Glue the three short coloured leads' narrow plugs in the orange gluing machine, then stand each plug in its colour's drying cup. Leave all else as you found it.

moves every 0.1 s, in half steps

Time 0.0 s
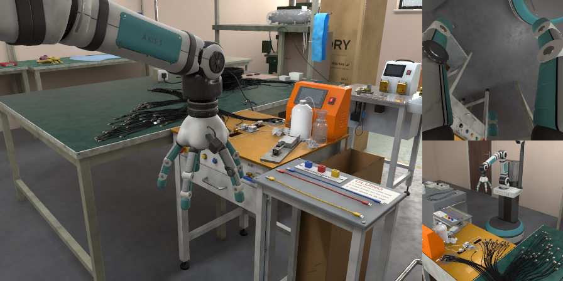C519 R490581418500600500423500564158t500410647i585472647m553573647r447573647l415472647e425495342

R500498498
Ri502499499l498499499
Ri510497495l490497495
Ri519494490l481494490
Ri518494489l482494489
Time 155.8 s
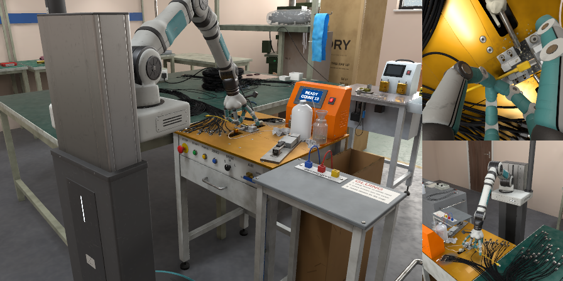C519 R525617648520597516430526433000t500493635i589471645m505507636r494505635l411471645e477487573

R506500501
hold
R500500498
R498502496
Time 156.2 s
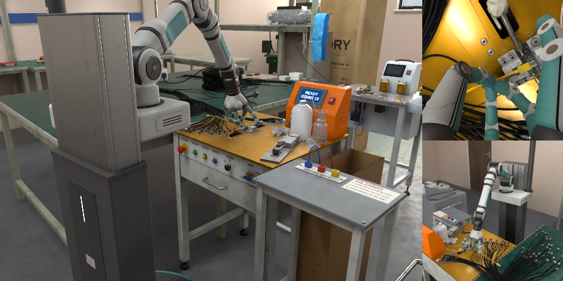C519 R526617649520597516430526433000t500493635i589471645m505507636r494505635l411471645e478487573

R497504494
R495504492
R494500497
R494498503
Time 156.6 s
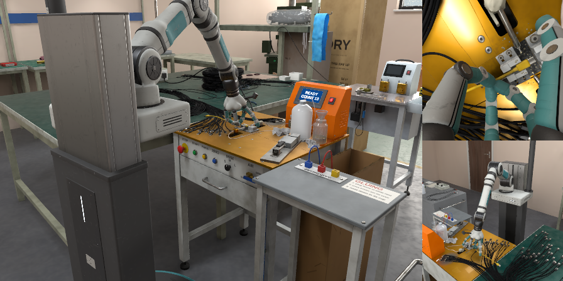C519 R525618648520597516430526433000t500493635i589471645m505507636r494505635l411471645e477487573

R494498505
R494498505
hold
hold
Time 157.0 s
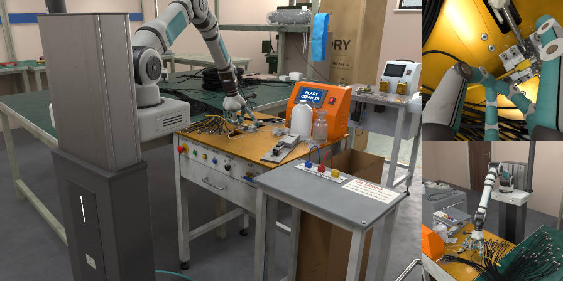C519 R524618649520597515430525433000t500493635i589471645m505507636r494505635l411471645e477488574

Ri501500500
R498496500t500504494i507498497m497496494r504498495l494498497
Rt500497497i513496492m501502496r500504497l484495491
Rt500492498i515495491m504506497r497508498l483494489
R498492500t500491499i513496491m504506498r496508499l484495488
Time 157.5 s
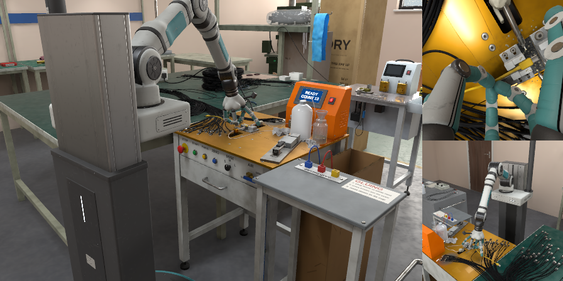C519 R524618649520597516430526433005t500490632i600468639m507509633r493508632l398467638e477488574

R500490498i510496492m503504500
R502484496t500498500i508497493l494498495
R502478496
R500468498
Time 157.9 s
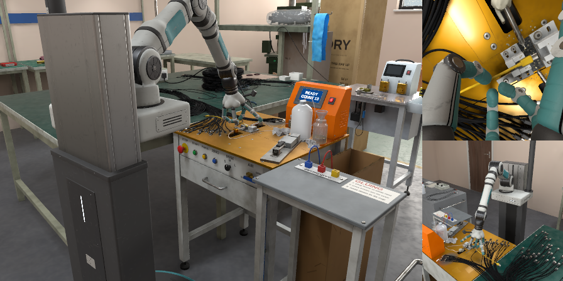C519 R524615649520597516430526433016t500484632i611464630m510513632r490513632l387464629e476486573

R500460498
R500460498
R500464498
R500478498
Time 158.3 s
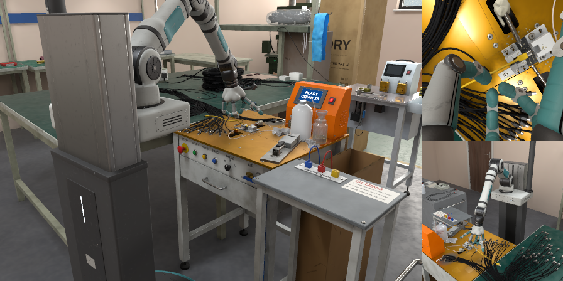C519 R524608650520597516430526433017t500484632i612463629m510513632r490513632l387463629e475481570

hold
hold
R504502496498500502500
R505506493495500507500
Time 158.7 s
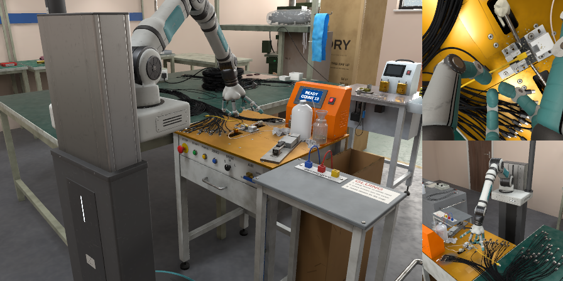C519 R524607649520597515430525433017t500484632i612463629m510513632r490513632l387463629e475481570

R509514491489502513500
R511520489486502520500
R511522489486502522500
R509522489486502520500
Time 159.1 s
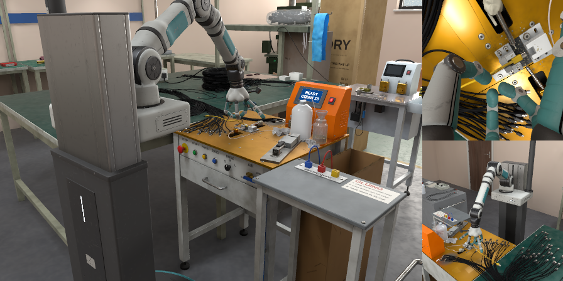C519 R526612647508600506427510433017t500484632i612463629m510513632r490513632l387463629e480488572

R507522491490502515500
R503522494493502511500
R501520494
R502518496
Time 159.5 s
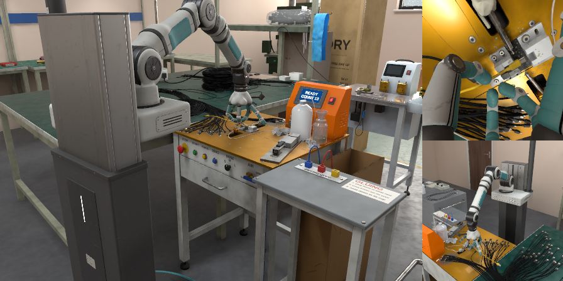C519 R526617646500600500426499433017t500484632i612463629m510513632r490513632l387463629e483495575

R502512498
R500508498
hold
hold
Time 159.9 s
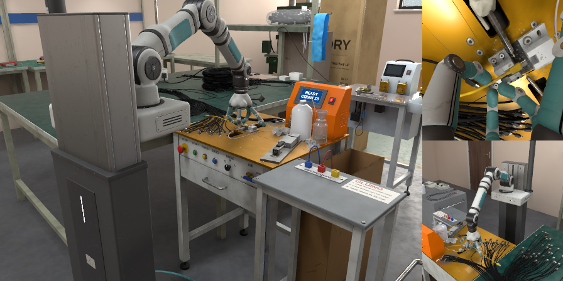C519 R527618646500600500426500433016t500484632i612463629m510512631r490513632l387463629e483497575

Rt500501500m499501501r501499500
Rt500504500m498498501r503496500
Rt500504500
R500502498t500504500m498498502r503496500
Rt500505500m498498502r503496500
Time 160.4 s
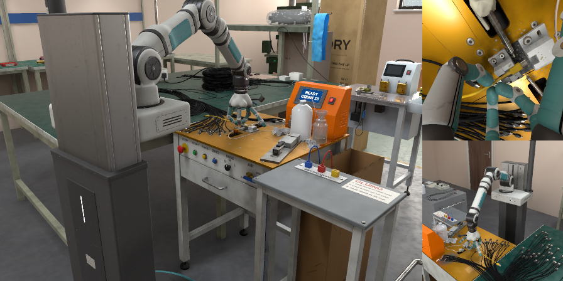C519 R527618646500600500426500433007t500489632i612463629m507509631r493509633l387463629e483497575

Rm498498502r503496500
Rt500505500m498497501r504496500
Rt500505500m498497501r505495501
Rt500506499m497496502r506494500
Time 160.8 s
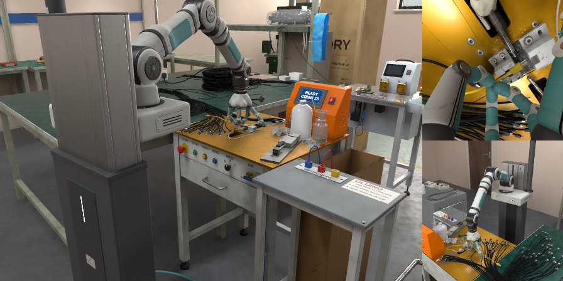C519 R526618646500600500426500433002t500491635i612463629m505507634r493507636l387463629e483497575

Rt500501498m496495502r502499497
Rm495494500
Rt500505496m498498498r505496497
Rt500508495i499501501m498498495r506494496l501500501
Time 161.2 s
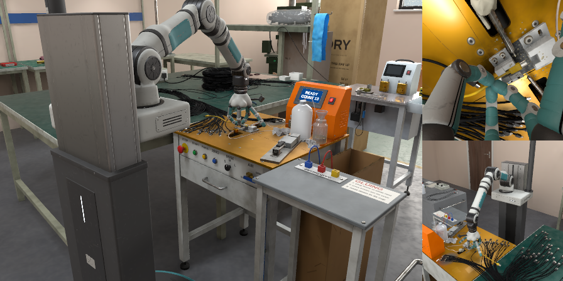C519 R526618647500600500426500433001t500490635i612463629m504505635r493507636l387463629e483497575

Rt500510494i495502504m497496495r508492495l504501503
Rt500510493i494502505m496494494r508492493l507502506
Ri494502505
Ri494502505m496494494l506502505
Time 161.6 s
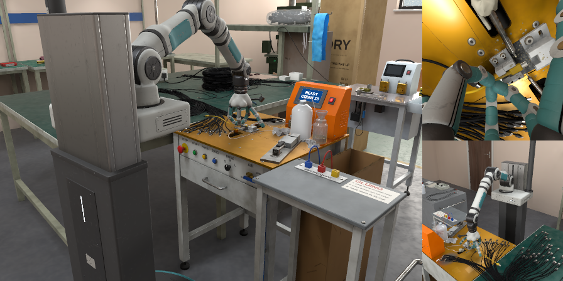C519 R526619647500600500426500433001t500492635i606466635m504506635r493507637l394465635e483497575

Ri494502505l506502505
Ri494502504l506502505
Rt500509493i494502504l505502504
R500502496t500508494i493502504m497495495r508493494l502501502
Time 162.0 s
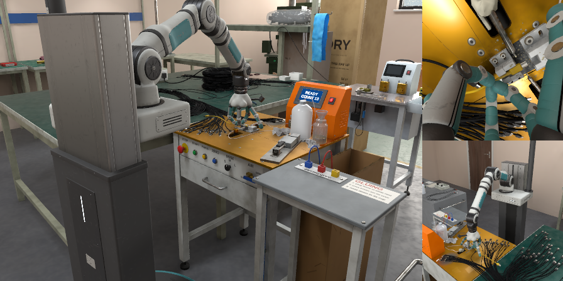C519 R526619647500600500426500433001t500492635i599468640m504506635r493507637l400468640e483497575

Rt500507494i493502504r507493494
R498502498t500507495i494502503m497496496l499499499
R496500500i498500501r507494495l497499498
R496500500t500506495i501499500m498496496l495499497
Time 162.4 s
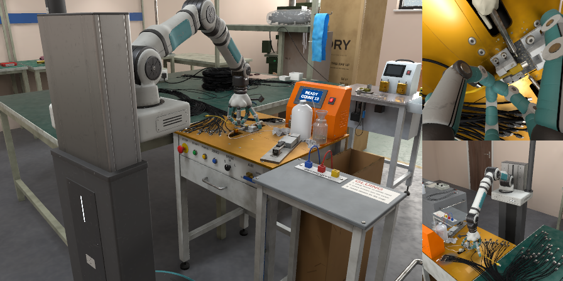C519 R526619647500600499426500433001t500491635i595469642m504506635r493507637l401468640e483497575

Ri501500499l496499497
R498498500t500503496i504499497m500499497r504497495l496499497
Rt500497497i509497494m503504498r501502496l493497494
Rt500493498i516495489m505507498r498506497l487496489
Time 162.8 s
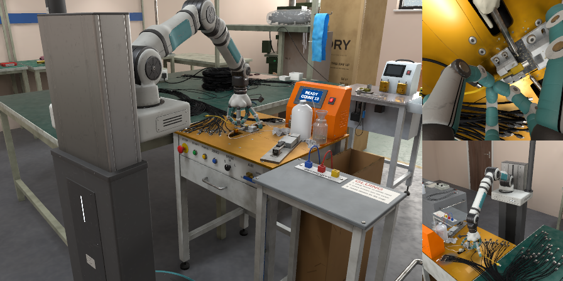C519 R526619647500600500426500433005t500490633i601467638m506507633r493508635l397467638e483497576

Rt500493499m505507499r497506497
Ri508497493m503505500r498504498l492497493
Rl497499497
hold
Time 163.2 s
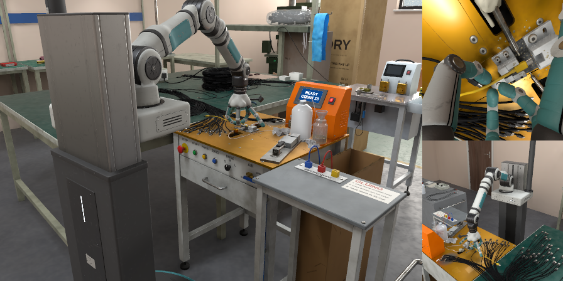C519 R526619647500600500426500433017t500484633i612463629m510513633r490513632l388464630e483497576

hold
R500494496
R500490496
R500482498
R500476498
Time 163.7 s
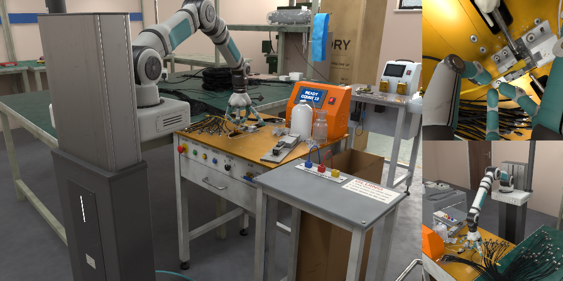C519 R526617647500600500426500433017t500484633i612463629m510513633r490513632l387463629e483496575

R500468498
R500464498
R500462498
R500466498
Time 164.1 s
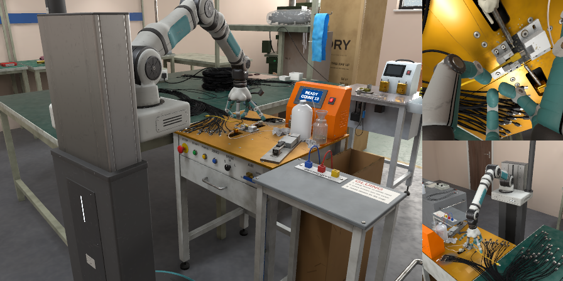C519 R526610647500600500426500433017t500484633i612463629m510513633r490513632l387463629e482492574

R500478498
hold
R502496498
hold
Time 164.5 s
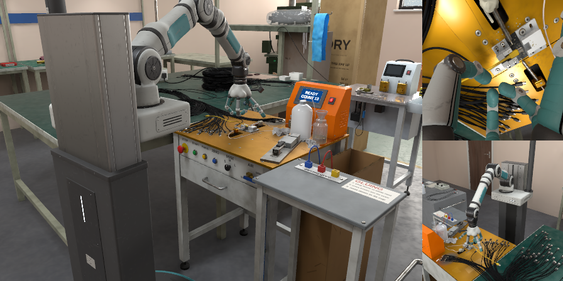C519 R526608647500600500426500433017t500484633i612463629m510513633r490513632l387463629e481491573

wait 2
Rt500497503m501502503r498502503
Rt500481512m510514511r489515512
Rt500460517m526536518r474536518
Rt500442511m537551511r463551511
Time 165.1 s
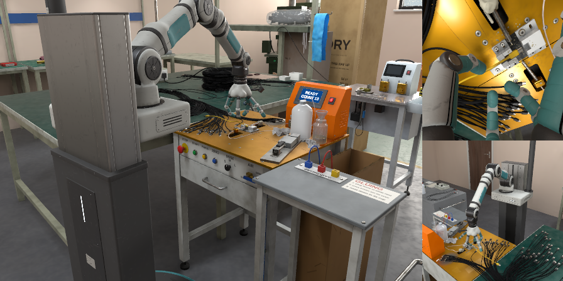C519 R526608647500600500426500433055t500464645i612463629m520528645r479529645l387463629e481491573

Rt500450502
Rt500467496m519527495r481526495
Rm509512496r491512496
Rr496506498
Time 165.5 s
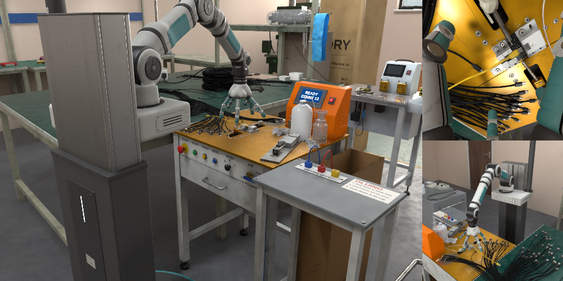C519 R526608647500600500426500433158t500412647i612463629m551571647r449570647l387463629e481491573

hold
hold
hold
R489492489500504500500t500506500m498497500r502497500
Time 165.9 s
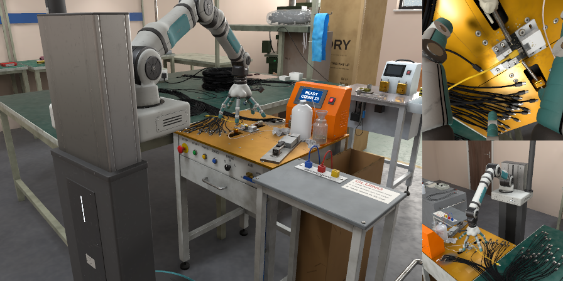C519 R526608647500600500426500433158t500410646i612463629m553572647r447573646l387463629e481491573

R477484476500510500500t500510500m496494500r504494500
R460474462500518500500t500512500m494492500r506492500
R442472448500524500500t500510500m494492500r506492500
R421472434500532500500t500507500m494492500r506492500
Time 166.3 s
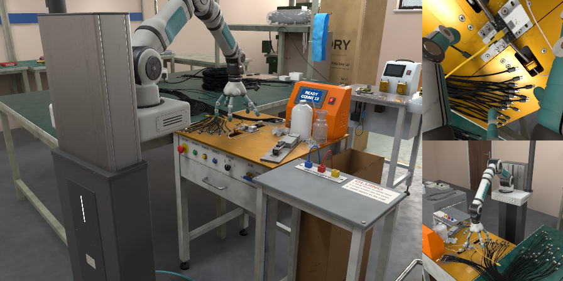C519 R518604640500600500418500443140t500424647i612463629m546564647r454564647l387463629e477480568

R405476421500538500500t500505500m494492500r506492500
R397484416500540500500t500504500m494491500r506491500
R392494415500542500500t500505500m493491500r507491500
R390498413498542502500t500506500m493491500r507491500
